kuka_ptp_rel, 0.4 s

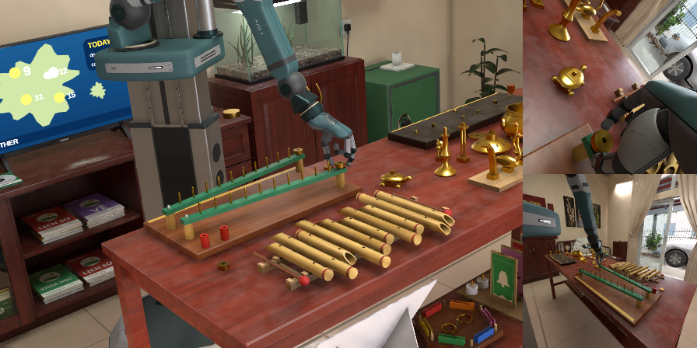R joints -81 64 94 -16 0, 135 595 872, 0 0 -100, 15 99 0, 17, tips 10 25 124, 20 69 125, 7 44 70. Torso joints 801. Base. Camera 1891 1069 1551, -87 -34 -36, -33 94 -10

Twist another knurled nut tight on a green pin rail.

GRIP(0.0)
SET_thumb({thumb_x 1.7, thumb_y 13.2, thumb_z -1.0})
SET_index({index_x 1.1, index_y -12.7, index_z -2.1})
